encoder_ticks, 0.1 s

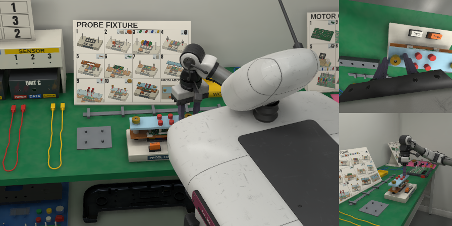R joints 60 86 -65 111 -85 115 -134, 681 -64 108, 0 0 -100, -9 100 0, 41. Torso joints 509. Camera -642 568 1205, 74 -32 -60, -37 -93 3
2726,3022,1310,3305,1080,3358,525,41,509

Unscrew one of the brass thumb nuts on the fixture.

2730,3029,1304,3305,1085,3349,704,41,509
